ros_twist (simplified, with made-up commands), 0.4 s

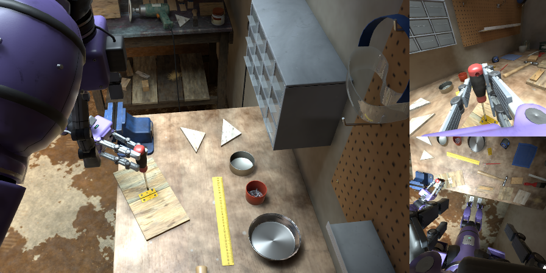R 413 5 624, 0 0 -100, 0 -100 0, 128. L 417 327 190, 85 -51 -16, -51 -86 4, 31. Camera 526 -418 1042, 8 68 -73, 99 -11 0

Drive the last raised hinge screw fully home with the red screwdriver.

right_twist: {linear: {x: 0.000, y: -0.001, z: 0.000}, angular: {x: 0.00, y: 0.00, z: 0.00}}
right_gripper: {position: 0.128}
left_twist: {linear: {x: 0.018, y: -0.012, z: 0.000}, angular: {x: 0.00, y: -0.01, z: 1.41}}
left_gripper: {position: 0.000}
